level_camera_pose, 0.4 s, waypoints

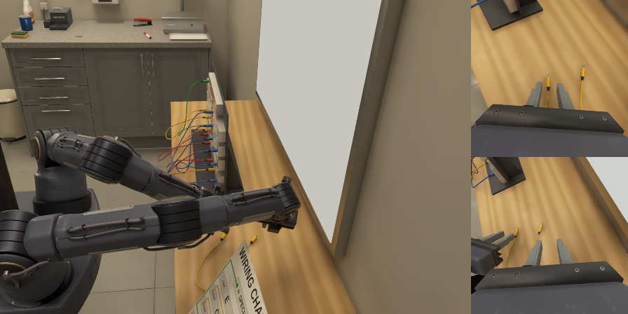R 139 810 970, -3 83 55, 98 12 -13, 30. L -12 889 1042, 25 82 52, 90 0 -44, 30. Base. Camera 950, 2 51 86, 100 -4 0
R535703493497583555598512487030 L497722510525582552590500456030 B500500500

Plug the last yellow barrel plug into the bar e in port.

L499732514523582553591501459030
